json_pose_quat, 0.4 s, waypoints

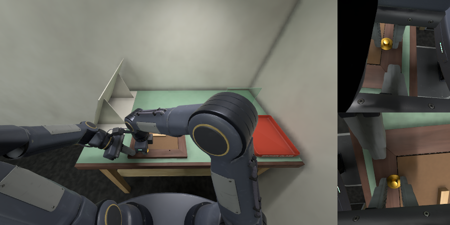R 346 115 894, 0 0 -100, 100 1 0, 22. L 329 175 895, 1 -65 -76, -100 -1 0, 0. Base. Head 0 46. Camera 51 1 1460, 70 0 -72, 0 -100 0
{"right": {"position": [0.346, 0.115, 0.894], "rotation": [0.001, 0.702, 0.712, 0.002], "gripper": 0.022}, "left": {"position": [0.329, 0.175, 0.895], "rotation": [0.246, 0.666, -0.659, 0.248], "gripper": 0.000}, "base": [0.000, 0.000, 0.000], "head": [-0.001, 0.801]}

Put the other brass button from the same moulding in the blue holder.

{"right": {"position": [0.347, 0.115, 0.893], "rotation": [0.002, 0.702, 0.712, 0.002], "gripper": 0.000}, "left": {"position": [0.329, 0.176, 0.890], "rotation": [0.242, 0.668, -0.660, 0.244]}, "head": [0.002, 0.800]}
